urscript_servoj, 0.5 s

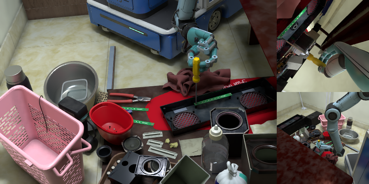R joints -77 92 30 76 20 -105 -86, 499 532 224, 93 36 1, -36 93 -3, 16, tips 17 40 147, 29 74 150, 7 74 150, -12 51 66, -26 49 61. Camera 1322 1165 1002, -50 -58 -65, -70 71 -10
servoj([-1.3427, 1.5990, 0.5177, 1.3198, 0.3443, -1.8358, -1.5054])
rq_move(218)
set_thumb([0.017, 0.040, 0.147])
set_index([0.029, 0.074, 0.150])
set_middle([0.007, 0.074, 0.150])
set_ring([-0.012, 0.051, 0.066])
set_little([-0.026, 0.049, 0.061])

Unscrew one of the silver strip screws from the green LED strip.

servoj([-0.9167, 1.5968, 0.5324, 1.3098, -0.6652, -1.7919, -1.7796])
rq_move(251)
set_thumb([0.023, 0.069, 0.136])
set_index([0.025, 0.056, 0.143])
set_middle([0.007, 0.059, 0.143])
set_ring([-0.012, 0.052, 0.066])
set_little([-0.025, 0.049, 0.062])
